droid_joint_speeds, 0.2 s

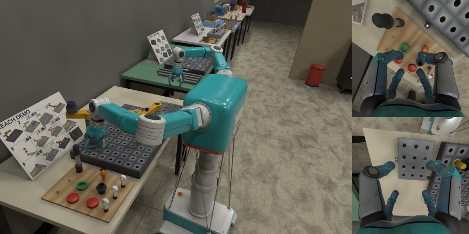R joints 84 83 -65 119 105 -92 -1, 395 -315 179, 0 1 -100, 54 84 1, 80, tips 0 -47 123, 47 0 123, 0 47 123, -47 0 123. L joints 70 107 -67 110 -83 75 -70, 403 525 157, 19 9 -98, -1 -100 -10, 42, tips 0 28 123, 27 0 123, 0 -27 123, -28 0 123. Torso joints 380. Base. Camera -276 1207 868, 34 -79 -50, -90 -43 7

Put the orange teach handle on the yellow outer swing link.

[0.00, 0.00, 0.00, 0.00, 0.00, 0.00, 0.00, 0.36, 0.000, 0.000, 0.000, 0.000, 0.000, 0.000, 0.000, 0.000, 0.000, 0.000, 0.000, 0.000, -0.19, -0.09, -0.11, -0.05, 0.03, -0.14, 0.61, 0.66, 0.000, 0.000, 0.000, 0.000, 0.000, 0.000, 0.000, 0.000, 0.000, 0.000, 0.000, 0.000, 0.000, 0.000, 0.000, 0.00]
